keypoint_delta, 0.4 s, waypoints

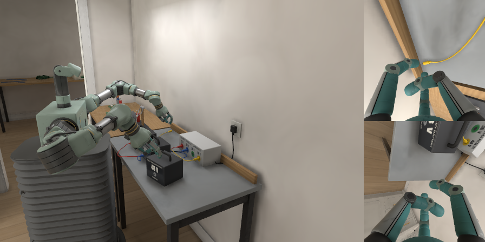R -109 470 950, 53 82 21, 76 -57 30, 31, tips 0 28 102, 18 11 147, -18 11 146. L -100 575 1707, 35 88 32, -58 47 -66, 31, tips 0 -28 102, 18 -10 147, -19 -10 147. Base. Camera 685, 0 31 95, 100 -1 0

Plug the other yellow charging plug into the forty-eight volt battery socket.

R500500500496502499503497502t500500500i500501500m500500500 L506563575488503508492497515t500499500i500500500m500500499 B500500500
